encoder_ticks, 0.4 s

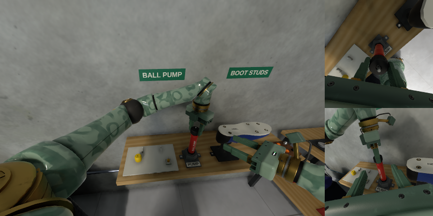R joints 53 31 -42 109 -112 50 -38, 540 1 249, 32 92 -23, 94 -33 0, 60. L joints 92 24 -69 76 -151 132 163, 585 148 201, -1 0 -100, -30 -96 1, 42. Torso joints 263. Head 35 31. Camera 172 52 561, 70 49 -51, 58 -82 0
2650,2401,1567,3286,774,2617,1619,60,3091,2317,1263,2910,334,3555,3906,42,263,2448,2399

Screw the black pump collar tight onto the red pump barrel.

2650,2401,1567,3286,774,2617,1619,60,3081,2322,1269,2930,325,3542,3923,36,263,2448,2399
